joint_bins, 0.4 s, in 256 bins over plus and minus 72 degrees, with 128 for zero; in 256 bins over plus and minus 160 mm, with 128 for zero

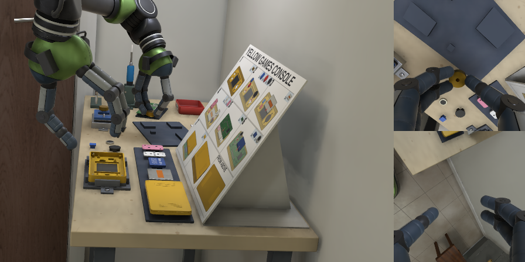R joints -12 -5 105 9 -112 13, 455 -121 189, 44 10 -89, 90 -3 44, 59, tips 0 -38 145, 12 38 147, -12 38 147. L joints 55 5 74 41 -76 90, 373 516 76, 0 0 -100, 90 -43 0, 15, tips 0 16 145, 12 -16 146, -12 -16 146. Torso joints 832. Base. Camera 761 -966 443, -17 95 -26, 97 20 9

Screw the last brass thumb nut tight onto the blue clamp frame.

128 128 128 128 128 128 120 128 128 128 128 128 128 128 128 128 139 115 141 118 156 169 0 128 128 128 128 128 128 128 128 128 128 128 128 128
